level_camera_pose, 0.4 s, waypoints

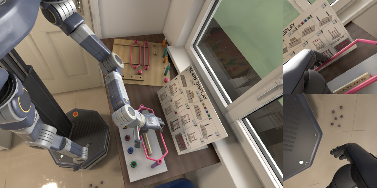R -328 1192 177, -80 58 18, 47 78 -42, 96, tips 15 -12 123, 21 106 124, 4 106 125, -13 107 122, -28 104 102. L 130 743 241, 7 100 -3, -96 6 -26, 96, tips 16 11 124, 21 -105 125, 4 -103 126, -13 -103 121, -27 -98 106. Base. Camera 1656, 10 85 52, 99 -12 0
R418798294420558518547578458096t500500500i500500500m500500500r500500500l500500500 L533686310507600497404506474096t500500500i500500500m500500500r500500500l500500500 B500500500

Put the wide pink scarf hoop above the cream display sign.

R418798294421558518547578458096 L533686310507600497404506473085t498487503i500504501m500504500r501503501l500499499
